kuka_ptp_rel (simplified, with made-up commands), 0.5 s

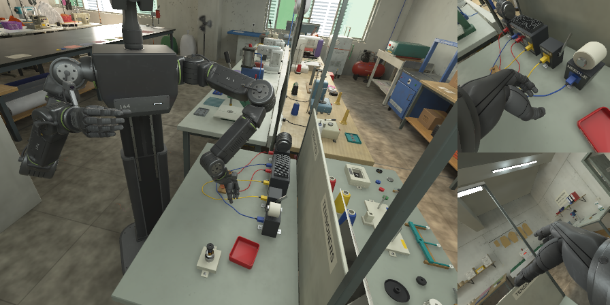R joints 19 27 -8 137 49 -40 76, 465 -79 564, 21 98 2, 92 -20 33, 81, tips 13 -10 103, 18 89 104, 3 90 105, -11 90 102, -24 88 86. L joints 87 37 -135 109 -114 78 40, 407 270 135, 41 6 -91, 61 -76 23, 32, tips 12 -17 104, 18 -61 105, 3 -62 105, -11 -62 102, -23 -63 92. Torso joints 870. Base. Camera 1001 -85 798, -74 39 -54, 42 90 8

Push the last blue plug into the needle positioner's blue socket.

L: PTP_REL {A1 -0.01, A2 -0.17, A3 -0.02, A4 0.63, A5 -0.52, A6 0.41, A7 0.83}
L: GRIP(31.6)
